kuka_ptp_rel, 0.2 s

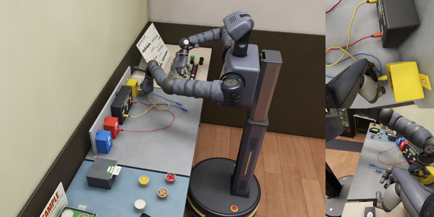R joints 61 81 -69 120 122 -65 -32, 338 -239 979, -38 15 -91, 37 93 0, 14, tips 17 26 107, 17 68 107, 6 44 74, -10 40 66, -21 39 60. L joints 79 -12 -92 49 -115 79 3, 631 -136 896, 50 -48 -72, 20 -74 64, 1, tips 18 -34 107, 19 -56 108, 7 -43 70, -10 -40 62, -21 -40 56. Torso joints 704. Base. Camera 143 1410 1985, 17 -77 -61, -98 -21 0

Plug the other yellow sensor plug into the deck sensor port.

R: PTP_REL {A1 -0.01, A2 0.03, A3 0.00, A4 -0.01, A5 0.03, A6 0.00, A7 -0.05}
R: GRIP(14.3)
L: GRIP(0.5)
L: SET_thumb({thumb_x -0.1, thumb_y -1.2, thumb_z -1.6})
L: SET_index({index_x -0.8, index_y 1.0, index_z -0.2})
L: SET_middle({middle_x 0.0, middle_y 0.0, middle_z -0.9})
L: SET_ring({ring_x 0.1, ring_y 0.0, ring_z -1.6})
L: SET_little({little_x -0.4, little_y 0.1, little_z -1.9})
